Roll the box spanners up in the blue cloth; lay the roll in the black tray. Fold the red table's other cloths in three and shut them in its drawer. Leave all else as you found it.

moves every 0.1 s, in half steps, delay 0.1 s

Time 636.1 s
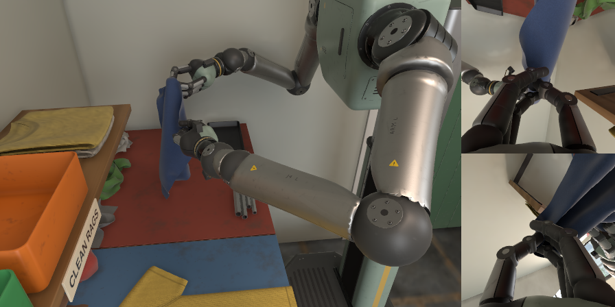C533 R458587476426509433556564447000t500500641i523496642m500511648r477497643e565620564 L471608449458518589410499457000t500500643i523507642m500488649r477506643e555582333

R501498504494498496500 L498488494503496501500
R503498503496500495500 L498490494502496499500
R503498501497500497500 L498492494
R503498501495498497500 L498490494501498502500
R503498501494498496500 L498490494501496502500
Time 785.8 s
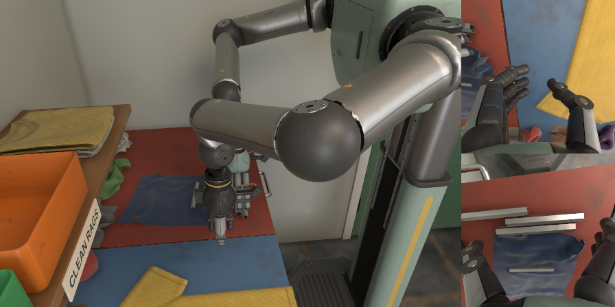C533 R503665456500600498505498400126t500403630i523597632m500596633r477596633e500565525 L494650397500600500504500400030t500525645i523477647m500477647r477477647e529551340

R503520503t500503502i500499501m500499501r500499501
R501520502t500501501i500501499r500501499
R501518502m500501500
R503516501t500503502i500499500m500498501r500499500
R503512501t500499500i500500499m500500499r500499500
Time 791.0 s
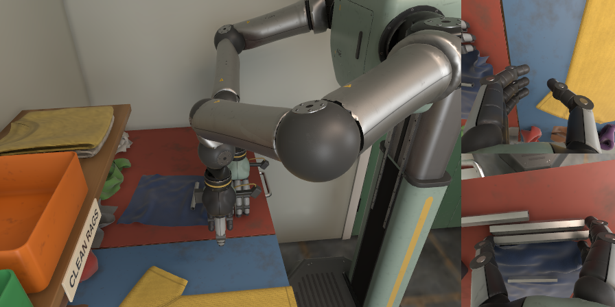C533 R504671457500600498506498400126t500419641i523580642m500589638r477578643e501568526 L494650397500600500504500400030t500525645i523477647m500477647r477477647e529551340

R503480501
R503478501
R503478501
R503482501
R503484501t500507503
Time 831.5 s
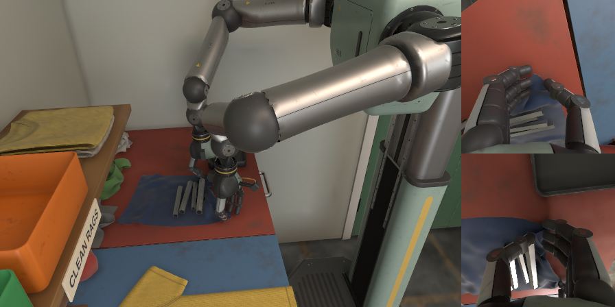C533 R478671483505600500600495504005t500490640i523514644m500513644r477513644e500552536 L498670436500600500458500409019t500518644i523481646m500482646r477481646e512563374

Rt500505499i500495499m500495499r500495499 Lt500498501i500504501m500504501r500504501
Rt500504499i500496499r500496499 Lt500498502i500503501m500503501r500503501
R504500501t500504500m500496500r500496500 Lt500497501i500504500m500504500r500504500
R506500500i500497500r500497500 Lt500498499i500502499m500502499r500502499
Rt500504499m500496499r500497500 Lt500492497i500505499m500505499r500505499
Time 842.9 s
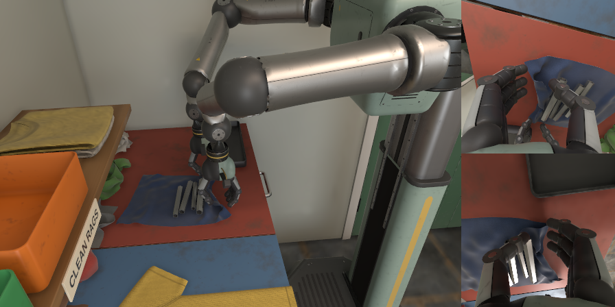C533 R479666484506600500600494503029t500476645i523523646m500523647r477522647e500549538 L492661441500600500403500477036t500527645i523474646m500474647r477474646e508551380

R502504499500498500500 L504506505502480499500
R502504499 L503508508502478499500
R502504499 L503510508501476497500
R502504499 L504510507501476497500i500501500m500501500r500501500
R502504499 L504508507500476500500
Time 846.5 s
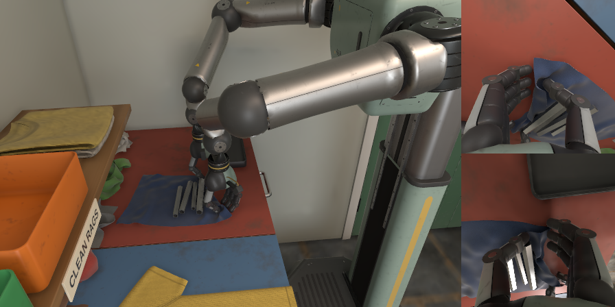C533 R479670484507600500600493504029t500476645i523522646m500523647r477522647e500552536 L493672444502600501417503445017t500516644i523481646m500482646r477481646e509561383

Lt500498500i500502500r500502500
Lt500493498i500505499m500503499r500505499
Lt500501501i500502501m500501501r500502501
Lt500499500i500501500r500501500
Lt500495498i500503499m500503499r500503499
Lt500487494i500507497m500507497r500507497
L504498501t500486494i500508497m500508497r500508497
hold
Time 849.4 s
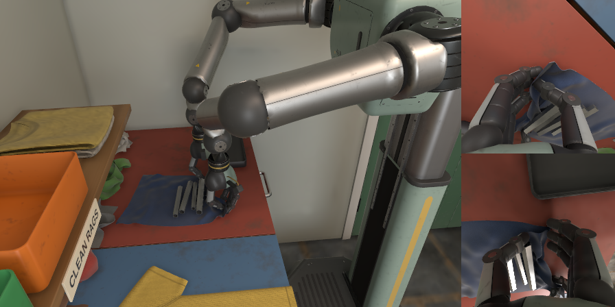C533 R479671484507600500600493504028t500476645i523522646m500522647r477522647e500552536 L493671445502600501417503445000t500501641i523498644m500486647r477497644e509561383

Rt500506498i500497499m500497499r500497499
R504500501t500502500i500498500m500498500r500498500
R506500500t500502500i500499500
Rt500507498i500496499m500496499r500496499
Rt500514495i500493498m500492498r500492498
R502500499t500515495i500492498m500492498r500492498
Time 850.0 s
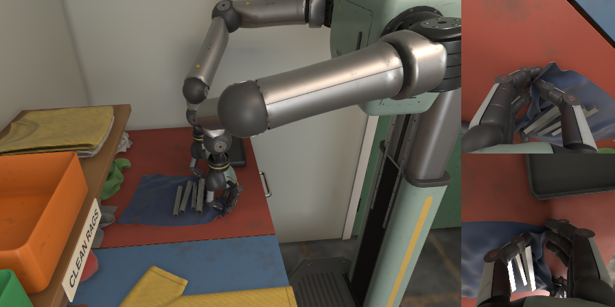C533 R480671484507600500600493504022t500480644i523520646m500520646r477519646e500553536 L493672445502600501417503445000t500501641i523498644m500486647r477497644e509561383

Rt500510497
R502500499t500502500i500497500m500498500r500498500 Li500501499
R502500499t500498502i500499501
R502500499t500495503i500501501m500501501r500501501 Lm500513496
R502500499t500495503i500501501
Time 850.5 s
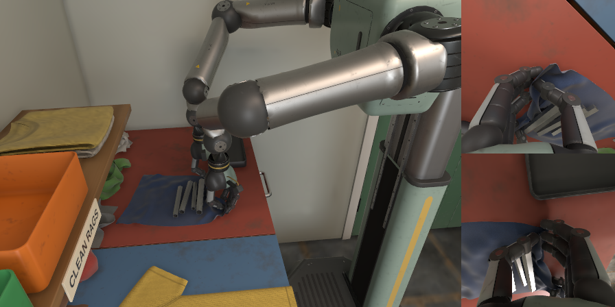C533 R480672484507600500600493504003t500492641i523512645m500513645r477512645e500553536 L493671445502600501417503445000t500501641i523499643m500486647r477497643e509561383

R502500499m500501501r500501501
R502502499t500496502i500501501 Lm500513495
R502502499t500496502
Rt500495502
Ri500501500m500501500r500501500
Rt500493503i500502501m500502501r500502501
R504500499t500492503i500503501m500503501r500503501
Rt500493503i500501501m500501501r500501501
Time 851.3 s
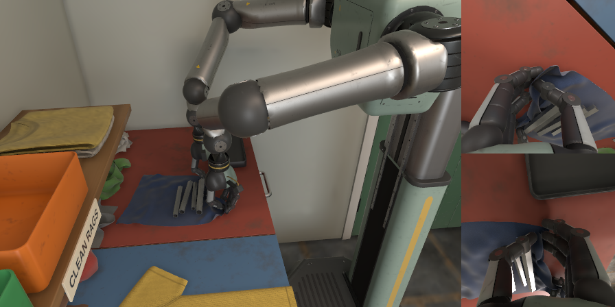C533 R480671484507600500600493504009t500488643i523515647m500515646r477515646e500553536 L493671445502600501417503445000t500501641i523499643m500487648r477497643e509561383

Rt500493503
Rt500496503i500498500m500499500r500498500
R503502501t500498501i500497499m500498499r500498499
R503502501t500504499i500495498m500496498r500495498
Rt500508497i500493498m500494498r500494498
R503500501t500508497i500494498m500494498r500494498
Rt500510495i500494497m500494498r500494498
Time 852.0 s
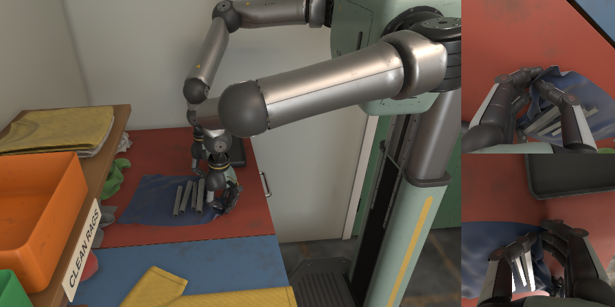C533 R480672484507600500600493504002t500491642i523510645m500511645r477510645e500553536 L493672445502600501417503445000t500501641i523499643m500487648r477497643e509561383

R504500499t500508497m500494499
Rt500506498i500498500m500495499
Rt500503499m500495499r500499500
Rt500502499m500496499r500501501
Rt500501500i500501501
R502502499t500499501i500502501m500498500r500502501
Rm500497500
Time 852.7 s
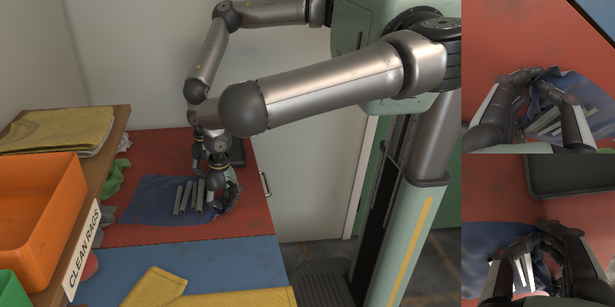C533 R480672484508600500600492504000t500494642i523507645m500511646r477507645e500553536 L493671445502600501417503445000t500501641i523499643m500487648r477497643e509561383

Rt500504499i500499500m500495499r500499500
R504502499t500507497i500496499m500493498r500496499
Rt500510495i500495498m500492497r500495498
R504500501i500495498m500491497r500495498
Rt500510495
hold
Rr500498500
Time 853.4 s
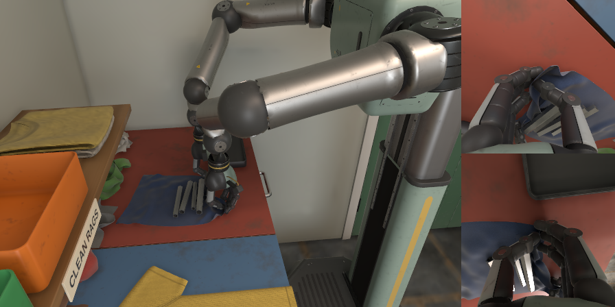C533 R480672484507600500600493504000t500495642i523502643m500511646r477503643e500553536 L493672445502600501417503445000t500501641i523499643m500487648r477497643e509561383

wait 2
R504498501501500502500m500490497 L503498497501504502500
R507494502 L503496495501506502500
R509490503499500504500t500510495 L503494495498510501500
R511486503499500509500i500499500 L504494494498514501500
R513484502499500509500m500489496 L506494494499518503500e498486501
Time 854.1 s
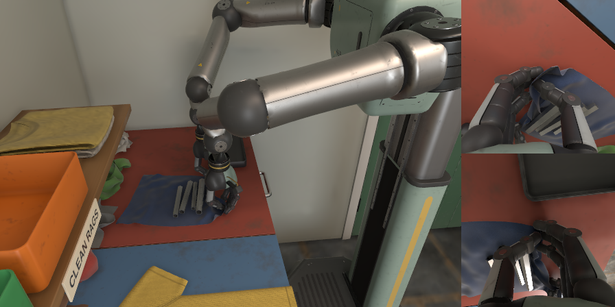C533 R481670484505600500600495504000t500496641i523502643m500512647r477502644e500552538 L493671444502600501413502450000t500501641i523499643m500487648r477497643e509560383

R513484502500502506500r500498499 L506494492499518503500
R515488501499502504500t500509496 L504494492499518503500
R518494503m500488496 L504494492501518502500
R520498502501502502500 L506496494501518502500
R521500501i500499500 L506496494500518500500r500502500
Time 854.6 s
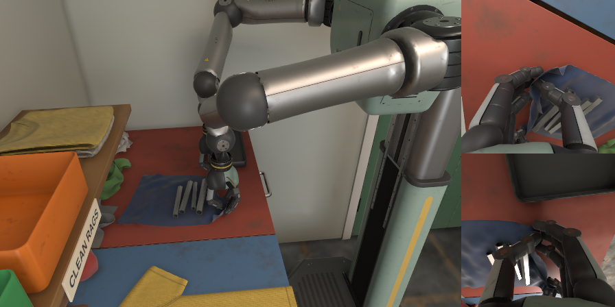C533 R485668485500600500600500503000t500497642i523501643m500512647r477501643e501550542 L494670442500600500406500465000t500501641i523499643m500487648r477497643e509557382

R521500501500502500500t500509495 L506496494498518501500
R521500501m500487495 L507498496500518500500
R519502500500502500500 L508498497500518500500t500492496
R517502501 L508498497500516500500
R516500499502502499500 L506500498500514500500
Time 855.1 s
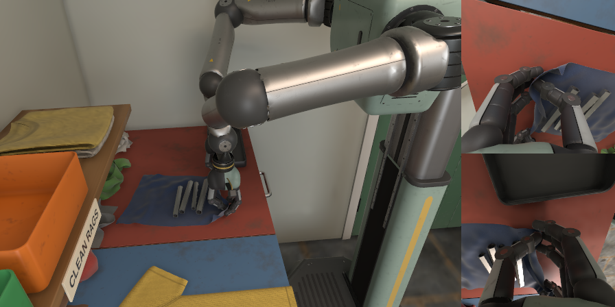C533 R490669485500600500600500501000t500497642i523500643m500512647r477501643e502551543 L496669441500600500402500482000t500501641i523499643m500486648r477499644e509556381

R515500499 L505500496500510500500i500501500
hold
L504498499
hold
hold
R506498500 L508498499
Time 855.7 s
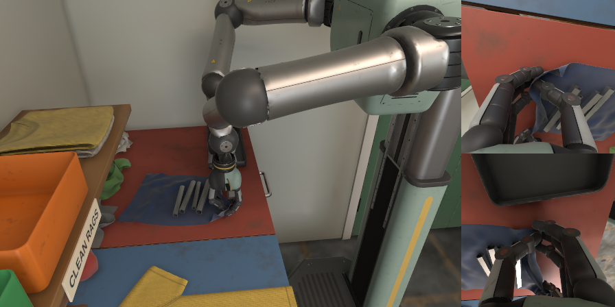C533 R492669485500600500600500501000t500497642i523500643m500512647r477501643e502552543 L496669441500600500401500487000t500500641i523499643m500486648r477499644e509555381

R508498499 L515498499
R513498500 L519500500
R515498499500502500500 L521500499500502500500
R516498499 L523500501
R516498499r500499500 L525500500
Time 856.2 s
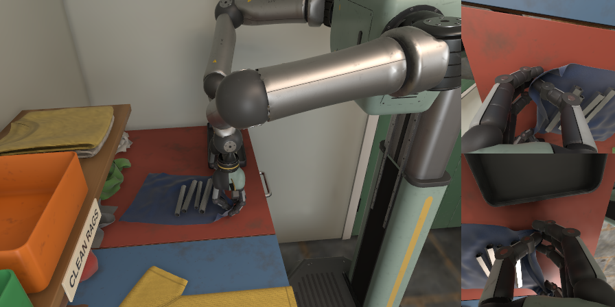C533 R494669485500600500600500500000t500497642i523500643m500512647r477501643e502552544 L500670441500600500401500488000t500500641i523499643m500486648r477499644e509556381

R516498499 L527500499500502500500
R516500499 L527498499
R516500499 L525498500
R516498499 L528500501500502500500e499498503
R518498498498502501500 L528500501
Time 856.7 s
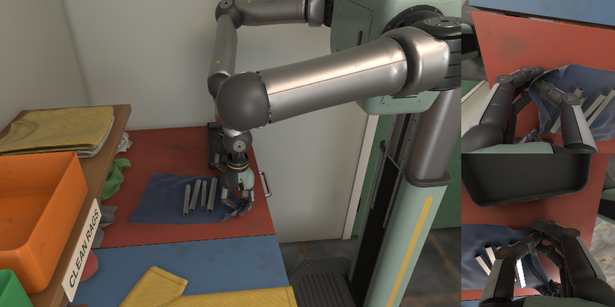C533 R497669485500600500600500500000t500497642i523500643m500512647r477501643e502552544 L506670441500600500401500489000t500500641i523499643m500486648r477499644e509556380

R518498498 L526498502
R516500499 L527500499500502500500
R516500499 L527500499
R518498498e497496492 L527500499
R518498498e497496492 L527500499500502500500
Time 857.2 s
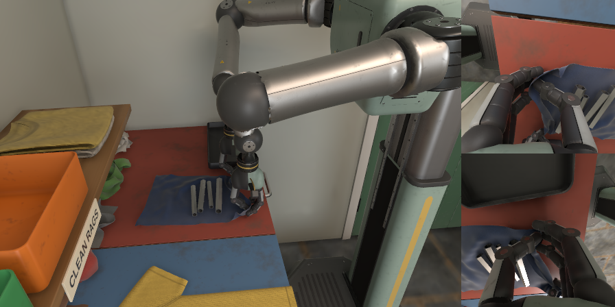C533 R501669485500600499600500499000t500497642i523500643m500512647r477501643e503553545 L513670441500600500400500491000t500500641i523499643m500486648r477499644e509557380

R515498499 L525500500
R515500501 L523498501
R513500500500502500500 L519498500
R510498499 L515500499499502498500
L510500499
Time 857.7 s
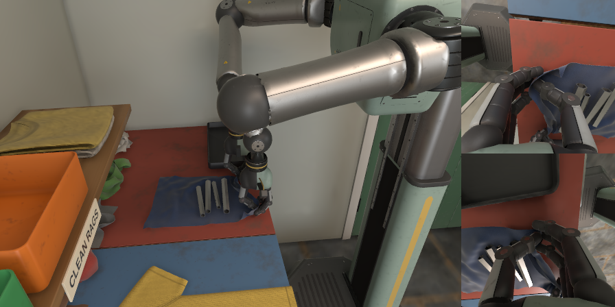C533 R505669485500600499600500499000t500497642i523500643m500512647r477501643e503553545 L519670442500600500400500492000t500500641i523499643m500486648r477499644e509558381

L506498498500500500500
hold
hold
hold
R502496499 L499494498
R500494500 L496490499
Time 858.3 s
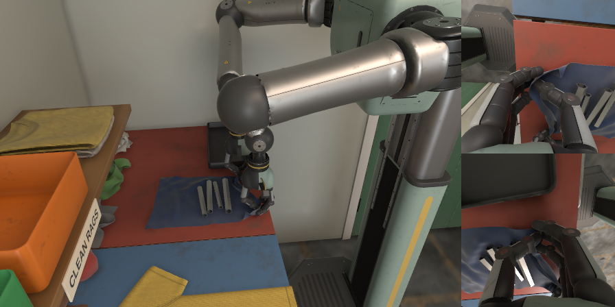C533 R506669485500600499600500498000t500497642i523500643m500512647r477501643e503553545 L520670442500600500400500492000t500500641i523499643m500486648r477499644e509558381

R497492499502498499500 L494484500
R496490499 L493482498
R496488499500498500500 L493478498
R496486499500496500500 L491478499
R496486499 L491476499
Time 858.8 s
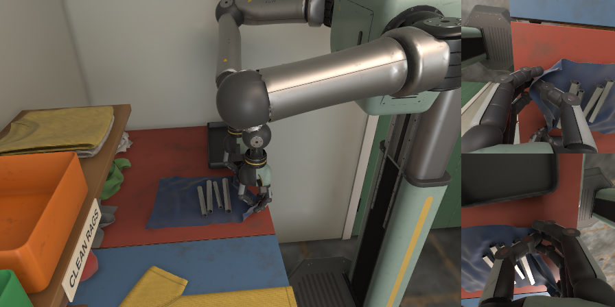C533 R504667485500600500600500500000t500497642i523500643m500512647r477501643e502552545 L518666441500600500400500492000t500500641i523499643m500486648r477499644e509555380

R496486499501498502500 L491476499
R496488499501498502500 L491478499
R493488498500498500500 L489480499
R491488499 L487480500
R491490499 L485480499
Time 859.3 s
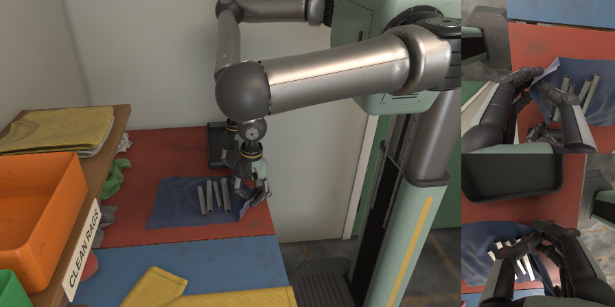C533 R502664484500600500600500502000t500497642i523500643m500512647r477501643e502549545 L514660441500600500400500492000t500500641i523499643m500486648r477499644e509550378

R491492499 L485482499
R491490499 L482482497
R491490499 L482484497
R491492499 L482484497
R491492499 L483484499
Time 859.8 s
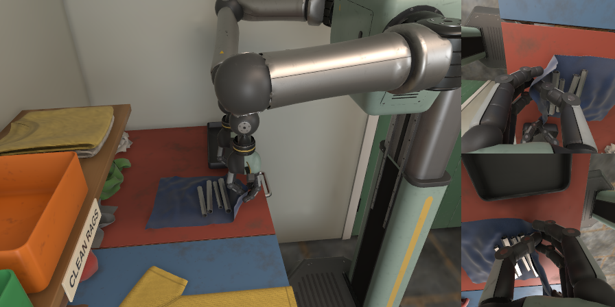C533 R500662484500600500600500502000t500497642i523500643m500512647r477501643e502548545 L509656441500600500400500492000t500500641i523499643m500486648r477499644e509547378

R489490499 L483484499e499484503
R489490499 L483484499
R491492499 L480484498
R491492499 L480486498
R489492499 L482486497m500514495
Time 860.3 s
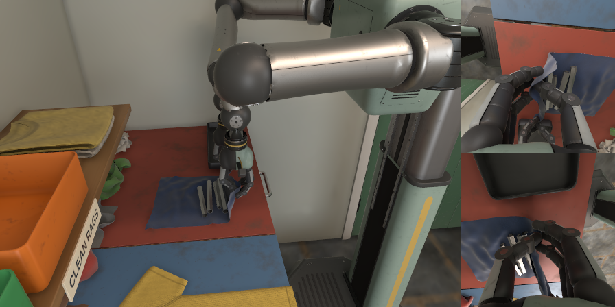C533 R496660484500600500600500502000t500497642i523500643m500512647r477501643e502546545 L504652441500600500400500493000t500500641i523499643m500486648r477499644e509544377

R489492499 L483486499
R491494499 L480488498
R489494499 L479490499
R489494499 L479492499r500501499
R489496499 L479494499
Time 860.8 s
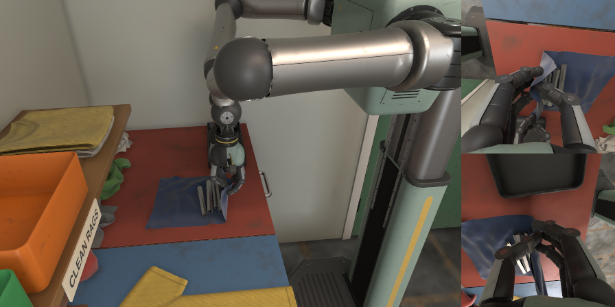C533 R493658484500600500600500502000t500497642i523500643m500512647r477501643e502545545 L498649441500600500400500492000t500500641i523499643m500486648r477499644e509542377

R489496499 L479496499
R489496499 L480496498
R491496499 L483496499
R493498498 L485496499
R496498499 L489496499
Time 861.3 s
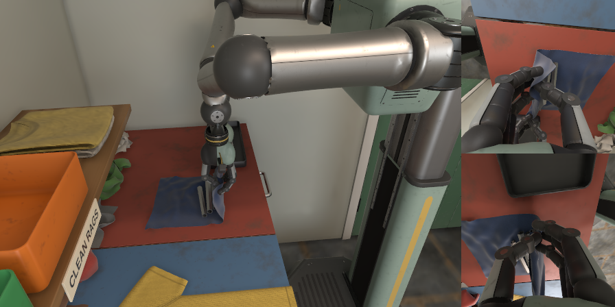C533 R490658484500600500600500502000t500497642i523500643m500512647r477501643e502545544 L492648440500600500400500492000t500500641i523499643m500486648r477499643e509541378

hold
R500498500
L502498499
hold
hold
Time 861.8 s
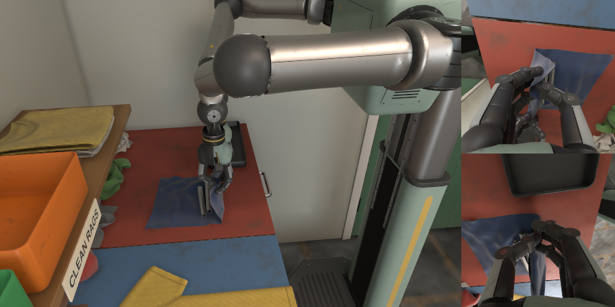C533 R489658484500600500600500502000t500497642i523500643m500512647r477501643e502545544 L490648440500600500400500493000t500500641i523499643m500486648r477499643e509541379

hold
hold
hold
hold
hold
hold
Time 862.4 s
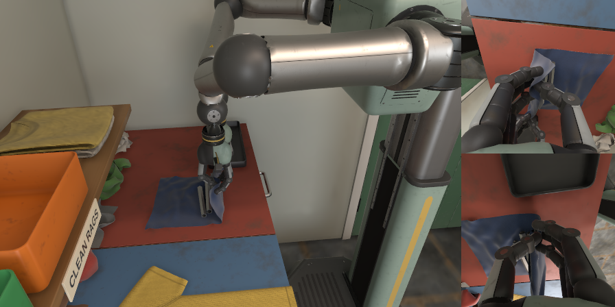C533 R489658484500600500600500502000t500497642i523500643m500512647r477501643e502545544 L490648440500600500400500493000t500500641i523499643m500486648r477499643e509541379

hold
hold
hold
hold
hold
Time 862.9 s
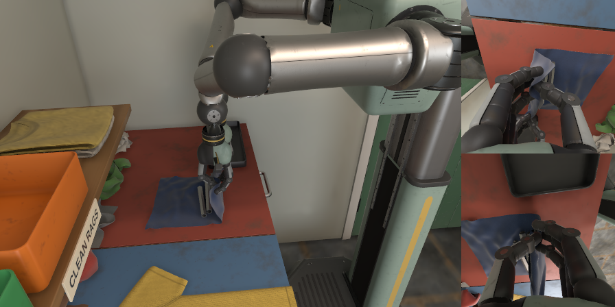C533 R489658484500600500600500502000t500497642i523500643m500512647r477501643e502545544 L490648440500600500400500493000t500500641i523499643m500486648r477499643e509541379

hold
hold
hold
hold
hold
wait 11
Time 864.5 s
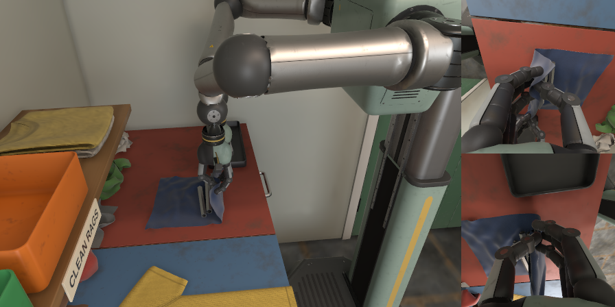C533 R489658484500600500600500502000t500497642i523500643m500512647r477501643e502545544 L490648440500600500400500493000t500500641i523499643m500486648r477499643e509541379

hold
hold
hold
R500498500 L497500499
R497498499 L491502499
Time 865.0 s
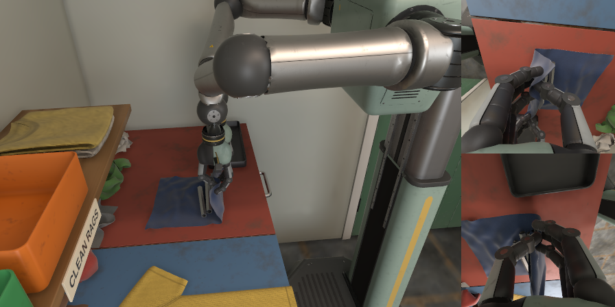C533 R489658484500600500600500502000t500497642i523500643m500512647r477501643e502545544 L490648440500600500400500493000t500500641i523499643m500486648r477499643e509541379

R493500498 L487504498
R491500499 L484504497
R491500499 L482506497
R491502499 L480506498
R491502499 L480506498
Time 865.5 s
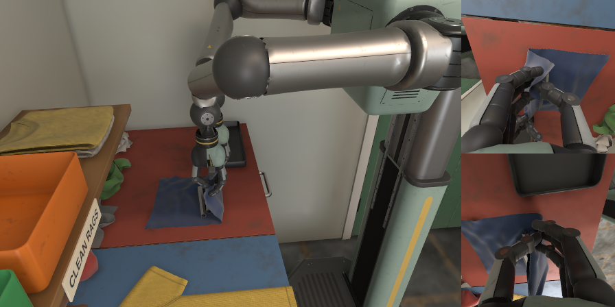C533 R486658484500600500600500502000t500497642i523500643m500512647r477501644e502545544 L485650440500600500400500493000t500500641i523499643m500486648r477499643e508542380

R489502499 L479506499
R489502499 L479506499499500503500
R489502499 L480508498
R491502499 L482510497
R491504499 L482512497
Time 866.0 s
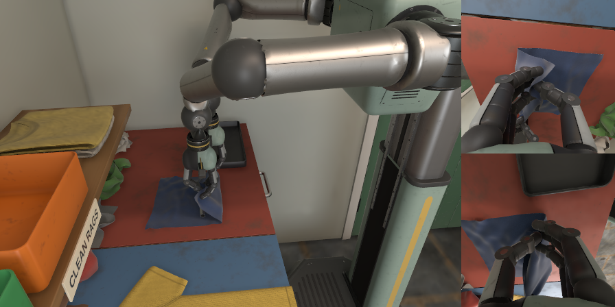C533 R483659484500600500600500502000t500497642i523500643m500512647r477501644e501545543 L479652440499600499400499493000t500500641i523499643m500486648r477499643e508543382

R491506499 L482514497
R491506499 L485514499
R491504499 L485514499
R491504499 L485514499
R492506501 L485516499
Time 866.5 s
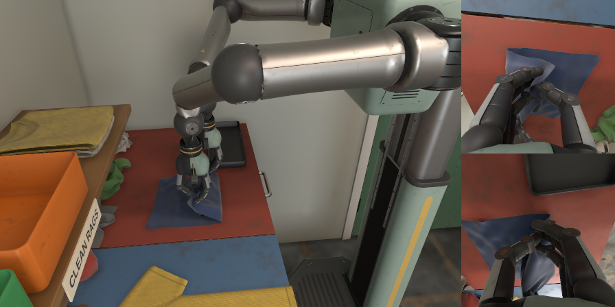C533 R480661484500600500600500502000t500497642i523500643m500512647r477501644e501547541 L474657440499600500400499493000t500500641i523499643m500486648r477499643e507546385

R494508500 L487518498
R494508500e496500487 L489518497
R496508499e496502487 L491518499e499512515
R497506497 L493518498e499512515
R497508499 L495516497e500510513
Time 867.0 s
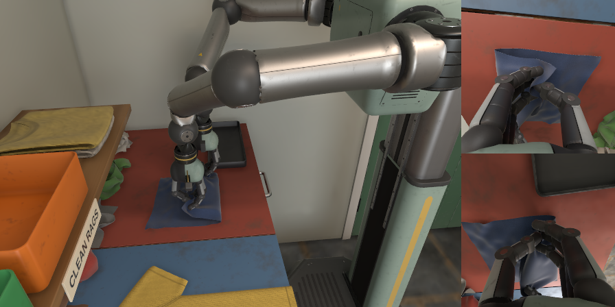C533 R478664484500600500600500502000t500497642i523500643m500512647r477501644e500547539 L470662439499600500400499493000t500500641i523499643m500486648r477499643e507550388

R498506501 L497514499
R500504500 L497510499
L499506498
R502500499
hold
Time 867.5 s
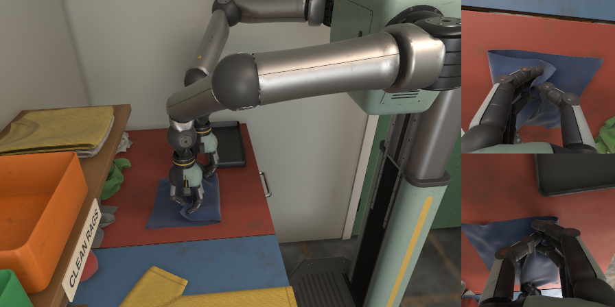C533 R477665484500600500600500502000t500497642i523500643m500512647r477501644e500548539 L469666439499600500400499493000t500500641i523499643m500486648r477499643e507552390

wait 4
Rt500508496m500488496 Lt500494497i500500501m500513495r500500501
Rt500501499i500505502m500492497r500504501 Lt500501501i500496502m500509497r500496502
Rt500493502i500510503m500497498r500509502 Lt500510503i500491503m500504498r500492503
Rt500487503i500514503m500502499r500513503 L502498499502500499500t500515504i500488503m500500499r500488503
Rt500490503i500508502m500499499r500507502 Lt500512504i500493502m500503499r500493502
Rt500489502i500507501m500504500r500507501 Lt500511503i500494501m500498500r500493501
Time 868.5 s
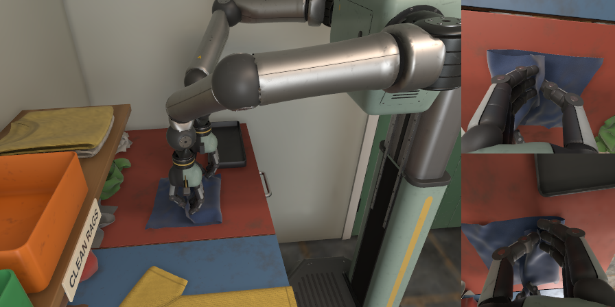C533 R477665484500600500600500502006t500488644i523511646m500512646r477511646e500548539 L469665439500600500400500493006t500511644i523489647m500488647r477489647e507552390

Rt500495501m500502500r500503500 Lt500505501r500497500
Rt500494500i500506500m500505500r500506500 Lt500505500i500495500m500495500r500495500
R500496500t500498500i500503500m500503500r500503500 L502496499499500498500t500501500i500498500m500498500r500498500
R500492500t500495500i500505500m500505500r500506500 L501494497t500504500i500496500m500495500r500496500
R500484500t500497500i500503500m500503500r500503500 L501486497t500502500i500498500m500498500r500498500
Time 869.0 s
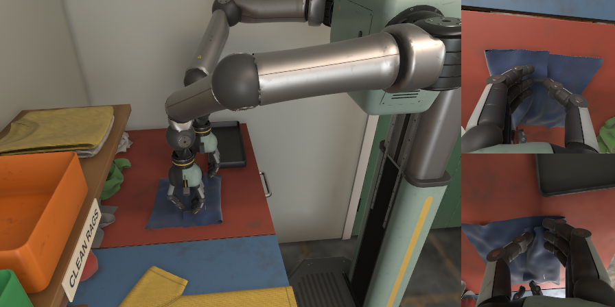C533 R476665484500600500600500502016t500482645i523516646m500516646r477516646e500548539 L469665439500600500400501493014t500517645i523485647m500485647r477485647e507552390

R500474500t500494500i500505500m500505500r500505500 L501478497t500505500i500495500m500495500r500495500
R497470499500502500500t500497500i500503500m500503500r500502500 L501472496t500502500i500498500m500498500r500498500
R493470498500506500500t500496500i500504500m500504500r500504500 L499470496t500504500i500496500m500496500r500496500
R489476499500512500500 L494472496501494502500t500504500i500496500m500496500r500496500
R487486498500522500500 L491480492501484502500
